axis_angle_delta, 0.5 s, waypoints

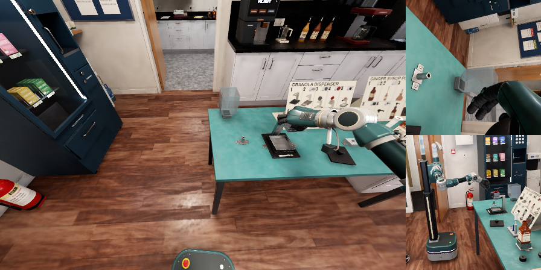R 613 -351 232, 59 -18 -79, 39 92 8, 51, tips 15 14 124, 23 80 126, 6 79 126, -10 40 66, -22 39 59. Base. Camera 133 0 643, 69 5 -72, 7 -100 0

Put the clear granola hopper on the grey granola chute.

position: 3.5 7.8 2.3; rotation: 0.61 0.46 -0.64 35.5; gripper: 5.1; thumb: 0.0 0.0 0.0; index: 0.0 0.0 0.0; middle: 0.0 0.0 0.0; ring: 0.0 0.0 0.0; little: 0.0 0.0 0.0
base: 0.0 0.0 0.0
